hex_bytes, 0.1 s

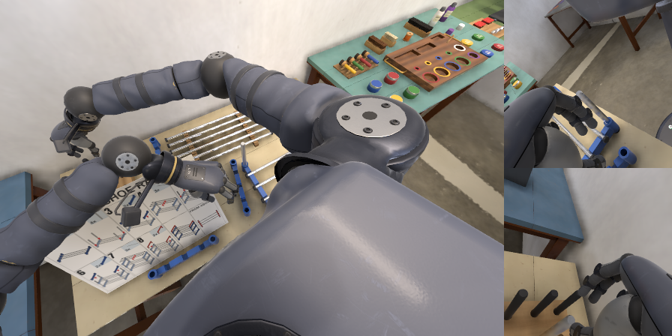R -506 476 295, -16 99 -4, -99 -16 2, 32, tips 15 23 124, 24 70 125, 6 70 125, -10 40 66, -21 39 59. L -81 450 142, 18 98 -5, -98 18 -2, 32, tips 15 -23 124, 23 -70 125, 6 -70 126, -10 -40 66, -21 -39 59. Base. Head -50 63. Camera 683, 0 89 45, 100 0 0

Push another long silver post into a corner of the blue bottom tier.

8017FE811800800800AB0800800800800800800800800800800800800800800800800800800800800800A91800800800800800800800800800800800800800800800800800800800800
